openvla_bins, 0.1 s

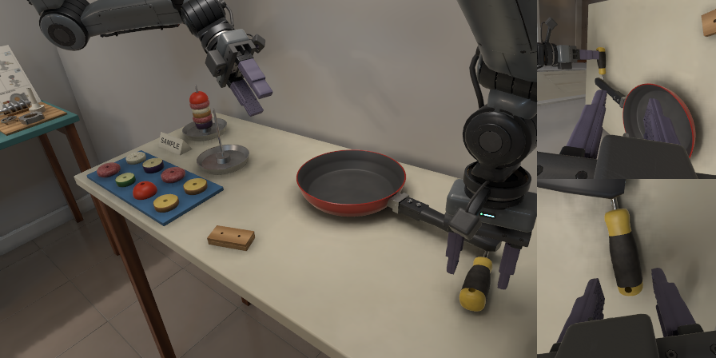R 287 123 551, 12 85 51, 83 20 -53, 52. L -18 -141 717, 51 83 -25, -32 45 83, 42. Base. Camera 475, -12 -85 -51

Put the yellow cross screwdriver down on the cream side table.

126 117 122 128 128 128 142 128 128 128 128 128 128 114 128 128 128
